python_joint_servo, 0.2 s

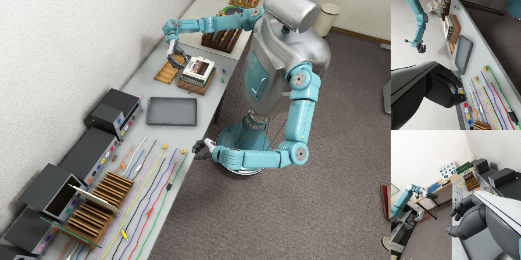R joints 61 40 -41 83 117 -74 24, 493 -120 320, -58 73 -37, 81 56 -18, 22, tips 15 28 124, 24 65 125, 6 65 125. L joints 39 53 -15 86 98 -74 -109, 552 350 217, 66 -12 -74, 18 98 0, 14, tips 15 -32 124, 24 -62 125, 6 -62 126. Torso joints 326. Base. Camera 722 788 1110, -19 -52 -83, -96 26 5
right.servo_j([1.071, 0.705, -0.724, 1.448, 2.046, -1.285, 0.418])
right.gripper.move(0.022)
right.move_thumb(0.015, 0.028, 0.124)
right.move_index(0.024, 0.065, 0.125)
right.move_middle(0.006, 0.065, 0.125)
left.servo_j([0.676, 0.928, -0.259, 1.494, 1.718, -1.289, -1.897])
left.gripper.move(0.014)
left.move_thumb(0.015, -0.032, 0.124)
left.move_index(0.024, -0.062, 0.125)
left.move_middle(0.006, -0.062, 0.126)
torso.move(0.326)
base.move(0.000, 0.000, 0.000)

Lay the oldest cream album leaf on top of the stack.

right.servo_j([1.074, 0.702, -0.725, 1.443, 2.045, -1.287, 0.417])
right.move_index(0.024, 0.066, 0.125)
right.move_middle(0.007, 0.065, 0.125)
left.servo_j([0.679, 0.926, -0.260, 1.488, 1.718, -1.291, -1.901])
left.move_index(0.024, -0.061, 0.125)
left.move_middle(0.006, -0.061, 0.125)
base.move(0.018, 0.036, -0.038)
